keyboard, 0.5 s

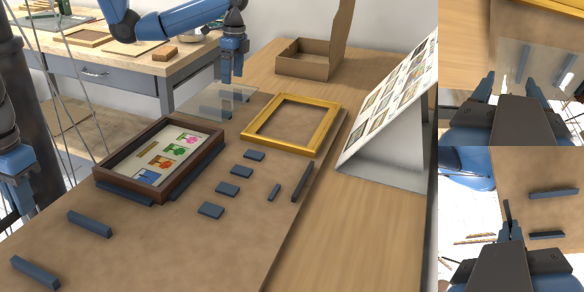R -356 437 489, -1 100 0, 92 1 -40, 8. L 34 436 1060, -3 100 -7, -47 -8 -88, 69. Base. Camera 515, -1 55 84, 100 2 0

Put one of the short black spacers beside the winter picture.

R> d78 r2 w65 i1 q42 j1 x2
